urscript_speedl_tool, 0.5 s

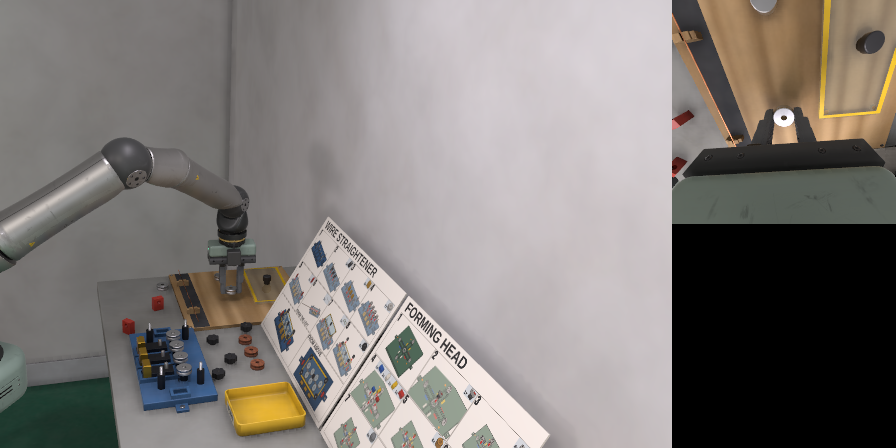R -205 772 1653, 0 100 0, 96 0 27, 28. Base. Camera 807, 2 33 94, 100 -7 0

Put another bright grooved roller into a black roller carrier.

speedl(in_tool([-0.148, -0.109, -0.068, 0.01, 0.00, 1.05]), a=5)
rq_move(221)
set_base([0.000, 0.000, 0.000])
